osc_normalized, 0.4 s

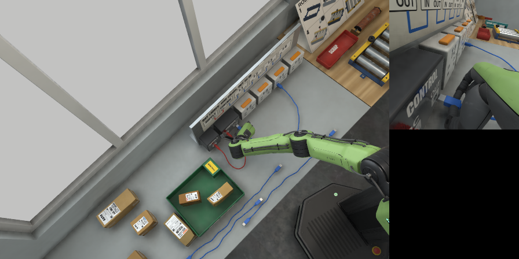R 283 -659 25, 5 -42 -91, -97 -25 6, 4, tips 18 33 106, 18 59 108, 7 45 63, -10 43 56. Base. Camera 542 -163 1621, -4 -36 -93, -87 48 -15

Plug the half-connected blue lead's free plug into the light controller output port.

[0.014, -0.023, 0.001, 0.016, -0.002, 0.028, 1.00, 0.000, 0.000, 0.000, 0.000, 0.000, 0.000, 0.000, 0.000, 0.000, 0.000, 0.000, 0.000, 0.000, 0.000, 0.000]
